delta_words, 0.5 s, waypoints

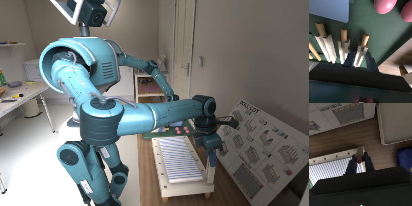R 192 395 493, 23 97 2, 11 0 -99, 21. L 31 539 975, -37 93 -4, 12 0 -99, 33. Base. Camera 1352, 0 35 94, 100 0 0

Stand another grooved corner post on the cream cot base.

R down 8 tipaway 0 close 21 L right 0 tipaway 0 close 33
